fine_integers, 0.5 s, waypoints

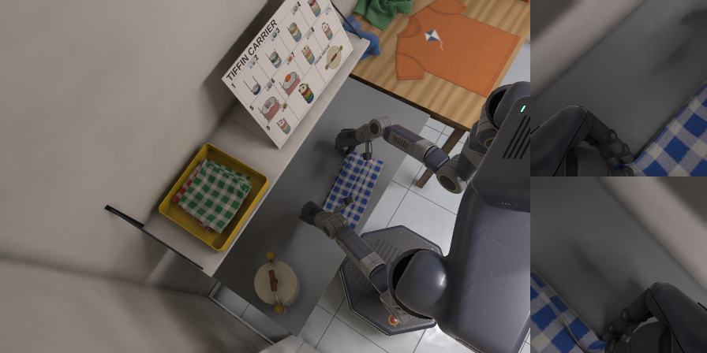R 451 -213 18, -5 4 -100, 94 34 -3, 0, tips 15 39 126, 25 49 125, 7 51 126, -10 43 56, -22 42 51. L 414 65 17, -4 -5 -100, -99 14 4, 0, tips 16 -36 124, 25 -49 125, 6 -50 125, -10 -43 56, -22 -42 51. Base. Camera 206 372 1484, 29 -21 -93, -82 -56 -13
45060,-21279,1807,-17716,-25175,-109,0,1499,3887,12564,2505,4930,12542,722,5103,12626,-1003,4293,5573,-2191,4192,5091,41410,6489,1684,20155,-23253,114,0,1597,-3640,12431,2454,-4939,12529,603,-4996,12472,-991,-4259,5571,-2178,-4170,5073,0,0,0

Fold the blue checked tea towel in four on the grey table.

44881,-21521,5932,-17725,-25197,-113,0,1675,6102,11765,2121,4083,12201,553,4155,12092,-1018,4322,5557,-2123,4097,5155,42249,6463,5528,20195,-23231,115,0,1669,-5445,11778,2132,-4052,12151,535,-4255,12045,-1017,-4231,5597,-2141,-4170,5073,4,-12,0
